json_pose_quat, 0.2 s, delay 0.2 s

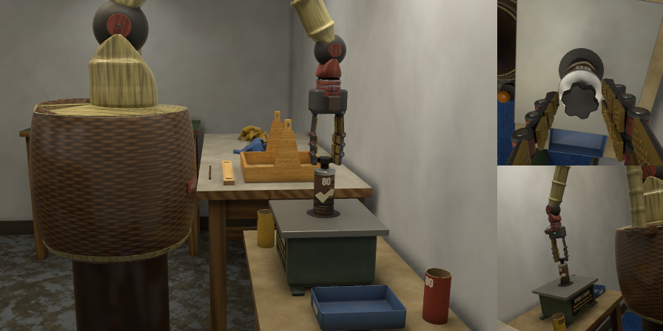R 511 200 327, -1 -1 -100, 89 46 -2, 51. Base. Camera 596 -1128 574, -21 96 -20, 98 22 0
{"arm": {"position": [0.511, 0.200, 0.327], "rotation": [0.005, -0.522, -0.853, 0.006], "gripper": 0.051}, "base": [0.000, 0.000, 0.000]}

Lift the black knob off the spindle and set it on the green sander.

{"arm": {"position": [0.510, 0.200, 0.327], "rotation": [0.004, -0.815, -0.579, 0.003], "gripper": 0.032}}
